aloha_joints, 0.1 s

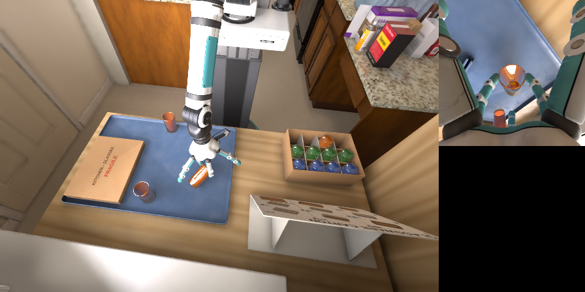R joints 7 53 98 22 23 -16, 627 -36 870, 14 13 -98, 97 -20 11, 158, tips 0 -118 127, 111 -36 129, 20 28 154, -69 95 129, -32 -10 154. Torso joints 806. Base. Camera 986 47 1552, -56 -6 -83, -14 99 2
[0.128, 0.927, 1.714, 0.378, 0.398, -0.275, 1.00, 0.000, -0.118, 0.127, 0.111, -0.036, 0.129, 0.020, 0.028, 0.154, -0.069, 0.095, 0.129, -0.032, -0.010, 0.154, 0.806, 0.000, 0.000, 0.000]

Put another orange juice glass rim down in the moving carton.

[0.126, 0.947, 1.731, 0.470, 0.367, -0.361, 1.00, 0.000, -0.118, 0.127, 0.111, -0.036, 0.130, 0.017, 0.025, 0.153, -0.069, 0.095, 0.129, -0.028, -0.008, 0.153, 0.806, 0.000, 0.000, 0.000]
